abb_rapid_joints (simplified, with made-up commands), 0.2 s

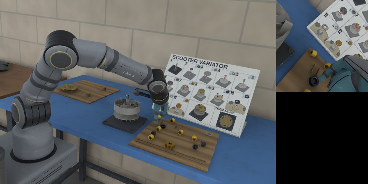R joints 106 29 60 100 5 40 -54, 380 -336 54, 0 1 -100, 100 -7 0, 25, tips 13 13 105, 13 66 106, 6 36 62. Torso joints 444. Base. Camera -437 -614 456, 86 40 -32, 45 -89 9
MoveAbsJ [105.8,29.3,59.8,99.5,4.8,40.0,-53.9], v10, fine, tool0;
g_MoveTo 25.2;
Set_thumb [12.6,13.1,104.5];
Set_index [13.0,65.5,105.8];
Set_middle [5.6,36.3,62.0];
Set_torso [443.6];
Set_base [0.0,0.0,0.0];

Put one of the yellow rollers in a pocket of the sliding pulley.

MoveAbsJ [105.7,29.1,59.6,99.8,4.7,39.4,-53.7], v10, fine, tool0;
g_MoveTo 25.6;
Set_thumb [13.1,12.3,104.5];
Set_index [13.0,66.4,105.8];
Set_middle [5.6,36.4,61.7];
Set_base [0.1,-0.2,0.0];
